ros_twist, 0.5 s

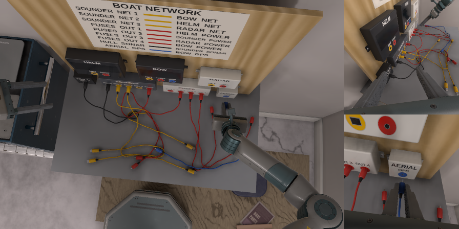R 708 -311 88, 67 0 -74, 0 -100 0, 15. L 631 379 266, 36 -72 -59, -89 -45 0, 77. Base. Camera 394 -110 1271, 21 2 -98, 11 -99 0

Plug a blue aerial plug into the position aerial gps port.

right_twist: {linear: {x: 0.019, y: 0.002, z: 0.003}, angular: {x: 0.01, y: 0.01, z: 0.02}}
right_gripper: {position: 0.000}
left_twist: {linear: {x: 0.000, y: 0.000, z: 0.000}, angular: {x: 0.00, y: 0.00, z: 0.00}}
left_gripper: {position: 0.077}
cmd_vel: {linear: {x: 0.000, y: 0.000}, angular: {z: 0.000}}
